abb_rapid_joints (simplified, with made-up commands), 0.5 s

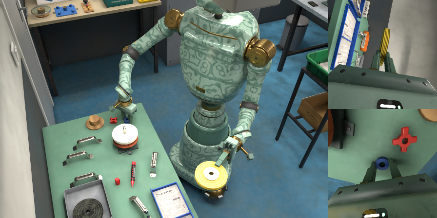R joints 44 40 -55 92 87 -108 72, 463 -252 14, 1 0 -100, 6 -100 0, 34. L joints 5 1 18 112 45 -31 65, 551 347 203, 100 4 0, 0 0 100, 13. Torso joints 373. Base. Camera 1263 638 1220, -57 -45 -69, -62 78 0
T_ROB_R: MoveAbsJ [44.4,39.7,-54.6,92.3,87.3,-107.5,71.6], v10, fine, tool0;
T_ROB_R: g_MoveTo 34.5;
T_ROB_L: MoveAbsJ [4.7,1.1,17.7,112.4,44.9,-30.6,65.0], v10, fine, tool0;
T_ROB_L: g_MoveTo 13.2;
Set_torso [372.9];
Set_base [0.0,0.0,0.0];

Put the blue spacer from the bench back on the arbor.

T_ROB_R: MoveAbsJ [59.5,31.7,-56.6,86.7,101.1,-122.1,60.4], v300, fine, tool0;
T_ROB_R: g_MoveTo 0.0;
T_ROB_L: MoveAbsJ [4.7,1.2,17.6,112.4,45.0,-30.2,64.9], v10, fine, tool0;
T_ROB_L: g_MoveTo 0.4;
